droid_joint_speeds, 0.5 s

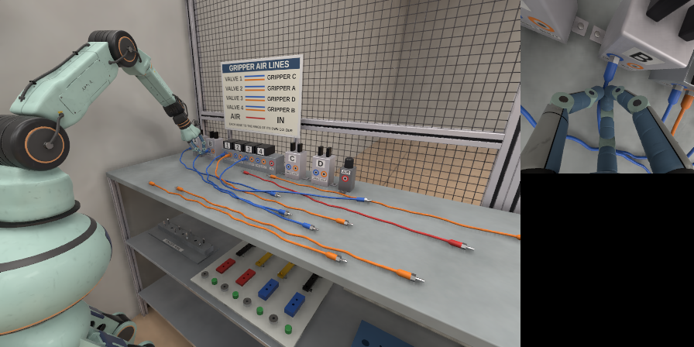R joints -24 41 82 -33 33 145, 629 212 55, 43 -9 -90, -13 -99 4, 0, tips 0 -13 147, 7 0 149, -2 1 148. Torso joints 286. Base. Camera -127 -748 366, 74 58 -34, 61 -79 -2

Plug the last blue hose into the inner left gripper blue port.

[0.00, 0.00, 0.00, 0.00, 0.00, 0.00, 0.88, 0.000, -0.078, 0.035, 0.086, 0.050, 0.070, -0.080, 0.047, 0.065, 0.000, -0.001, 0.000, 0.001]
